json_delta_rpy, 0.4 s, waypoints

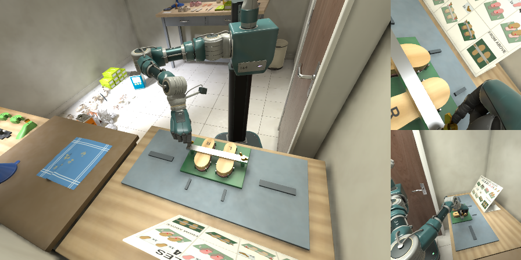R 485 -297 104, -1 -1 -100, 99 14 -1, 3, tips 15 35 124, 15 63 125, 6 44 64, -10 42 57, -22 41 52. Base. Camera 976 -195 647, -71 -10 -70, -2 99 -12

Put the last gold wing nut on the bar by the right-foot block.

{"arm": {"position": {"x": -2.6, "y": 4.2, "z": -5.6}, "grip": 0.00, "thumb": {"thumb_x": 0.9, "thumb_y": 6.2, "thumb_z": -1.8}, "index": {"index_x": 0.6, "index_y": -5.9, "index_z": -1.4}, "middle": {"middle_x": -0.1, "middle_y": 0.0, "middle_z": 0.0}, "ring": {"ring_x": -0.1, "ring_y": 0.1, "ring_z": -0.1}, "little": {"little_x": 0.4, "little_y": 0.1, "little_z": 0.0}}, "base": {"forward": 0.0, "left": 0.1, "turn_left": 0.0}}
